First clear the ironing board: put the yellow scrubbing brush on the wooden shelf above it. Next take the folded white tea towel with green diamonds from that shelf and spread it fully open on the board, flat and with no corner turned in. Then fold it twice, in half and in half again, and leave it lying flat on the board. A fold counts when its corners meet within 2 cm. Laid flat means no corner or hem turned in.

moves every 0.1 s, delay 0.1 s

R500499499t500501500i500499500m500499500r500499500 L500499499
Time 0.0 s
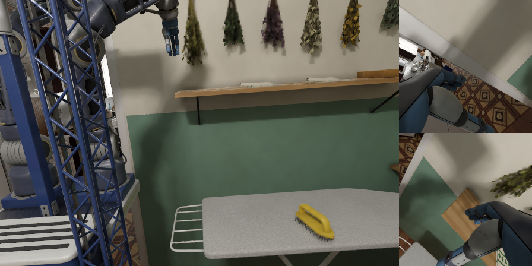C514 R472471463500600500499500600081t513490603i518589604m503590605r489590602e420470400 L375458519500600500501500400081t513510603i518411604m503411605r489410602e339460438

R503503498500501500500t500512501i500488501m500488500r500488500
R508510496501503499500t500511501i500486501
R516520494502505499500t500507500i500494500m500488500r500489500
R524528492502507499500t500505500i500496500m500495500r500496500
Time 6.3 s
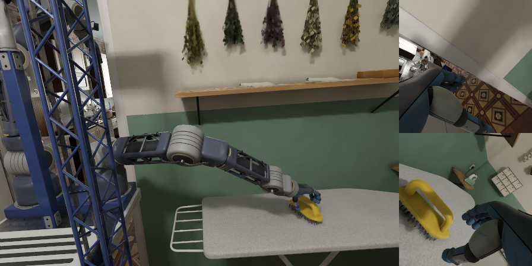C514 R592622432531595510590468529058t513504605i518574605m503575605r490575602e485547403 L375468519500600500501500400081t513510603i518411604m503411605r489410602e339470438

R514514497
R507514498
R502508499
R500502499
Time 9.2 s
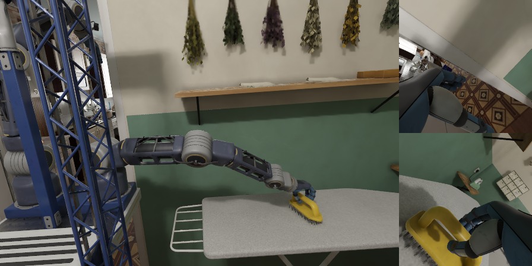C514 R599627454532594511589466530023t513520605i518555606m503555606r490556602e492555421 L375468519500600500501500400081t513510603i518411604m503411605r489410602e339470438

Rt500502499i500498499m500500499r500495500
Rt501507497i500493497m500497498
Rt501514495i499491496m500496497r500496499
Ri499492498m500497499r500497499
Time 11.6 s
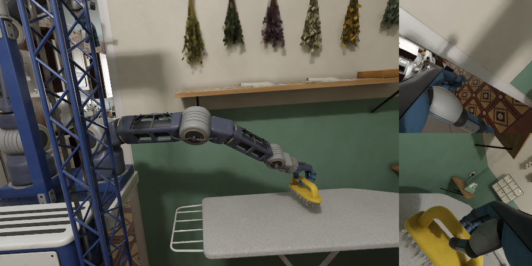C514 R599607454532594511589466530018t513522604i517553605m503552605r490552602e492535421 L375448519500600500501500400081t513510603i518411604m503411605r489410602e339450438

R495494499
R489487499
R481478499
R472470500
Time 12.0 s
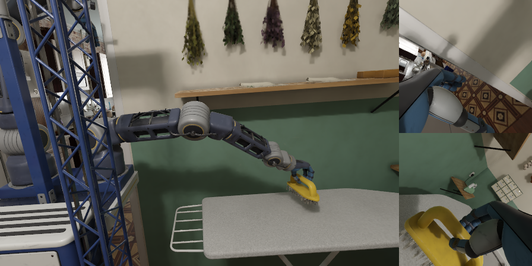C514 R596604454532594511589466530018t513522604i517553605m503552605r490552602e491530420 L375448519500600500501500400081t513510603i518411604m503411605r489410602e339450438

R465464500
R463461500
R462460501
R462460501
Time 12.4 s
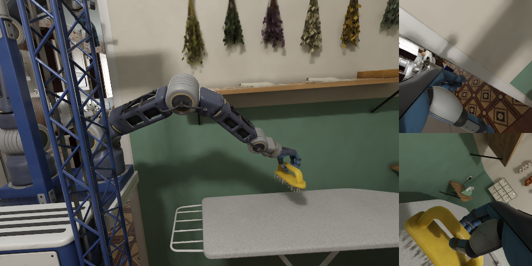C514 R581589454533594511589466530018t513522604i517553605m503552605r490552602e484508415 L375448519500600500501500400081t513510603i518411604m503411605r489410602e339450438

R462460501e471456491
R462460501e469459492
R463460500e467459498
R464459501
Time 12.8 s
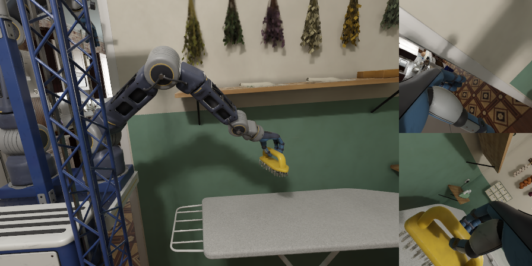C514 R563569455533594511589466530018t513522604i517553605m503552605r490552602e468484412 L375448519500600500501500400081t513510603i518411604m503411605r489410602e339450438

R466458501
R468456501
R471454501
R473453501
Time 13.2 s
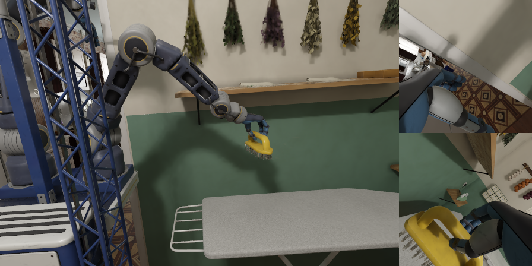C514 R549551455533594511589466530018t513522604i517553605m503552605r490552602e451468414 L375448519500600500501500400081t513510603i518411604m503411605r489410602e339450438

R473452501
R474452501
R474452501
R474452501
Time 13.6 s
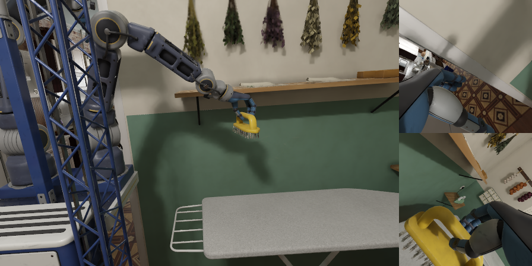C514 R537530456533594511589466530018t513522604i517553605m503552605r490552602e431457419 L375448519500600500501500400081t513510603i518411604m503411605r489410602e339450438

R477458501
R482465501
R484469501
R485469501
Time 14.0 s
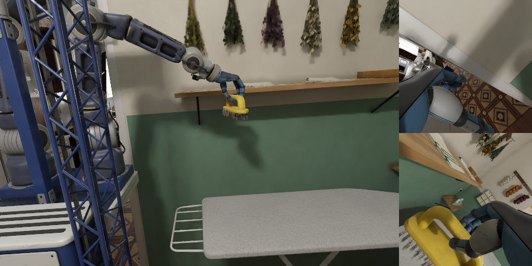C514 R529516457532594511589466530018t513522604i517553605m503552605r490552602e419453422 L375448519500600500501500400081t513510603i518411604m503411605r489410602e339450438

R486468502e479497502
R487467503e481499496
R486463503
R485455505
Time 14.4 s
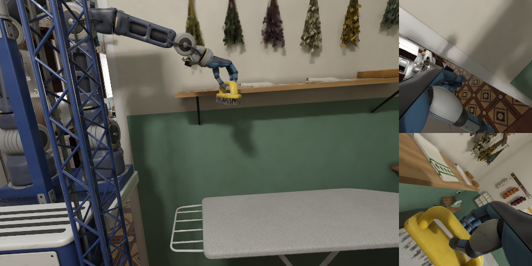C514 R523502458532594511589466530018t513522604i517553605m503552605r490552602e410452424 L375448519500600500501500400081t513510603i518411604m503411605r489410602e339450438

R485452511
R485454520500499500500
R487464531
R489478542
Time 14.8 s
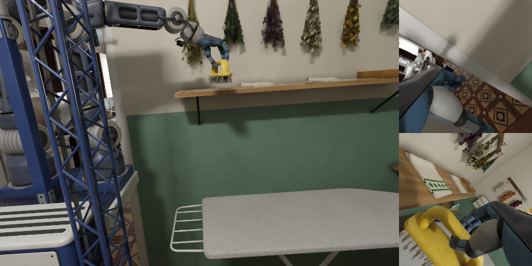C514 R516481467532594511589466531018t513522604i517553605m503552605r490552602e403451425 L375448519500600500501500400081t513510603i518411604m503411605r489410602e339450438

R492491549
R494500552
R494504552
R494504552t499515496m501496498r500497498
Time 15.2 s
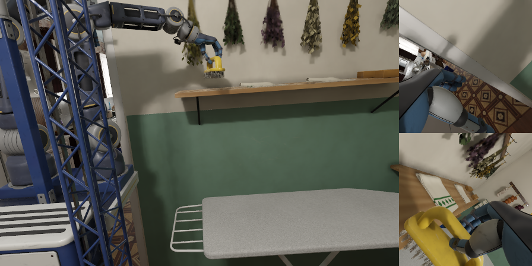C514 R513480487532594511589466531018t513522604i517553605m503552605r490552602e404450432 L375448519500600500501500400081t513510603i518411604m503411605r489410602e339450438

R494504551
R494505550
R495505545
R496506536i500492497r500499499
